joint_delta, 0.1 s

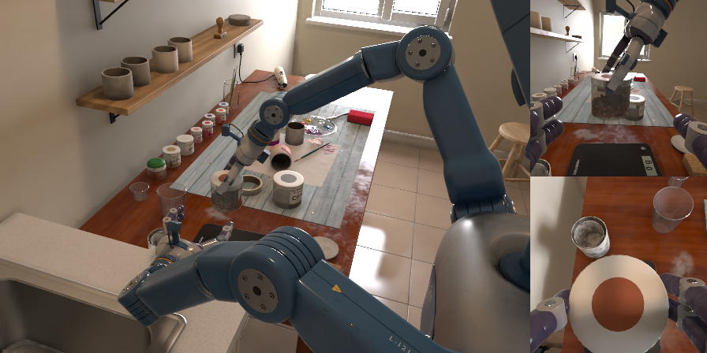R joints 153 24 98 -21 -26 83, 647 -336 230, 49 7 -87, 12 -99 -2, 71, tips 0 -46 145, 12 42 147, -12 42 147. L joints 112 -19 64 107 -82 -45, 631 -168 230, 0 -100 0, -100 0 0, 98, tips 0 58 145, 12 -57 147, -12 -57 146. Torso joints 640. Camera 293 522 832, 24 -81 -53, -95 -32 5

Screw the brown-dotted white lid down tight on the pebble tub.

R464531462371499668485t500527496i500480497m500478497 L499500498500500501501t500500500i500500500m500500500
